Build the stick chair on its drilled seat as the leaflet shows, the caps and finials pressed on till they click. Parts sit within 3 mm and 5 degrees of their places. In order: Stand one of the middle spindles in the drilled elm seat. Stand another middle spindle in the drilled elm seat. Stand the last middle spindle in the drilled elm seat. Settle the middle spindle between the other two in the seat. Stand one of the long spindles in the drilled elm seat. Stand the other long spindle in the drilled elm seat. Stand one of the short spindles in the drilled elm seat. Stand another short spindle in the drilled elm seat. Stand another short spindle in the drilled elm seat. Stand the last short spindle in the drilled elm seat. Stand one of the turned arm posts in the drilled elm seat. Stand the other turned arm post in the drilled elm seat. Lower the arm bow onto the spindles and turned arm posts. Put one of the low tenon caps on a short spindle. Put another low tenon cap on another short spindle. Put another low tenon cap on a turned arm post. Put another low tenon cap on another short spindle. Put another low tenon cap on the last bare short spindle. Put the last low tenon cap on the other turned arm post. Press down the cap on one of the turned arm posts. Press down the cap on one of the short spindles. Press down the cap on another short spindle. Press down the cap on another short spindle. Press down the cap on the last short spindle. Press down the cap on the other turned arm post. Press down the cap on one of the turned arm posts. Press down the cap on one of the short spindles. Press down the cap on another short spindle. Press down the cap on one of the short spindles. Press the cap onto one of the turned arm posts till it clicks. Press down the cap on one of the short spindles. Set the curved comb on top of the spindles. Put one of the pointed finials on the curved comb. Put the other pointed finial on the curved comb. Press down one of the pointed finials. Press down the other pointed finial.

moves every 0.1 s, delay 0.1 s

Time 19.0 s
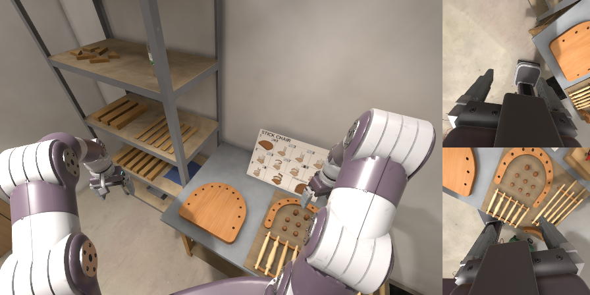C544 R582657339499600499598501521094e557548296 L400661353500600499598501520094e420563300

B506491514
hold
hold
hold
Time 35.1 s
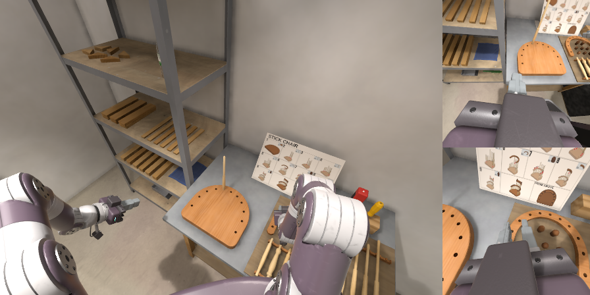C544 R572710364525561575597480484024e556606316 L414676354554557562574503433000e401580296

R549508468485512502500
R548509468485512503500
R548510468486512503500
R547510468487512504500
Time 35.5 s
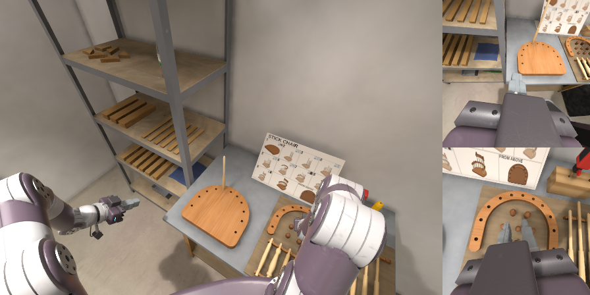C544 R595715349535578553593479471024e569602311 L414676354554557562574503433000e401580296

R547509468487512506500
R547509468487511507500
R546510468488510507500
R545511468489509508500
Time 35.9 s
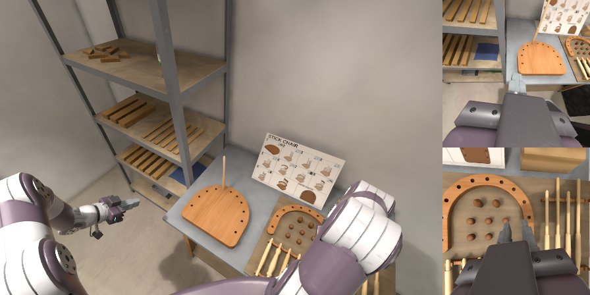C544 R616720335533589532590481460024e581601305 L414676354554557562574503433000e401580296

R543510470490508508500
R541509471490508508500e532509491 Le500500499
R541510469490508508500e534512494
R543511467488507508500
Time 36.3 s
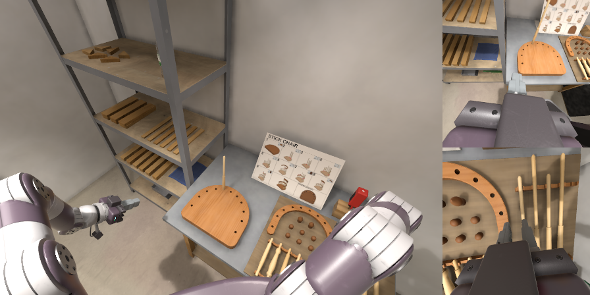C544 R633725323524596514586486452024e594605301 L414676354554557562574503433000e401579296

R543512468487507507500
R537513472487506505500 Le497499503
R525512480490504503500
R513510490495502501500
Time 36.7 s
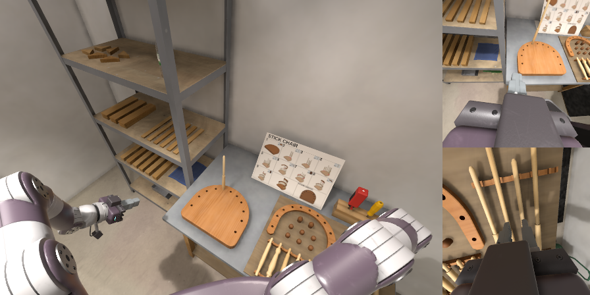C544 R649731311513599495584486447024e604617296 L414675355554557562574503433000e400579297

R505506495498501499500
hold
hold
hold
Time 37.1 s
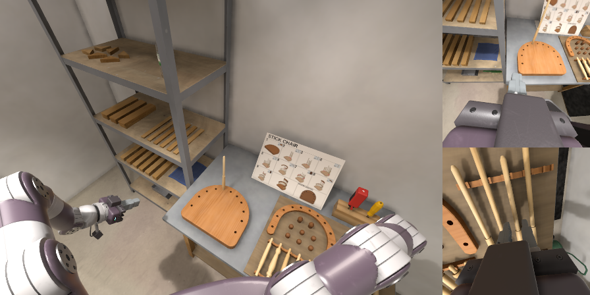C544 R652733309513599492583485446024e605622295 L414676355554557562574503433000e400579297

hold
R499500499
hold
hold
hold
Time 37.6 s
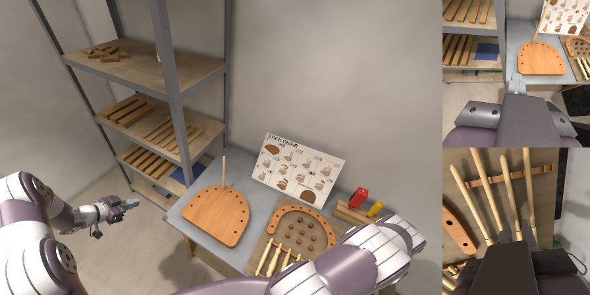C544 R652734309513599492583485446024e605623295 L414676355554557562574503433000e400579297

R500508497
R501517497
R502519497500500500500
R502516497
